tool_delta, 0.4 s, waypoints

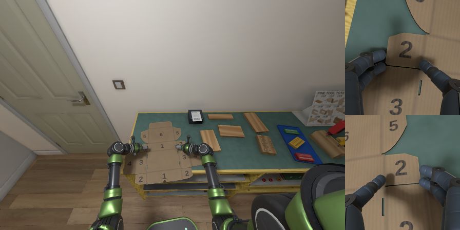R 77 812 491, -20 75 63, 98 15 13, 54, tips 0 -36 145, 12 35 146, -12 35 147. L -230 813 455, 6 90 43, 98 -14 17, 54, tips 0 36 146, 12 -35 146, -12 -35 147. Base. Camera 840, 0 71 71, 100 0 0

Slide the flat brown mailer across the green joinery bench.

R450501463495500508501t500500500i500500500m500501501 L464501490495497508502t500500499i500500500m500497501 B500500500
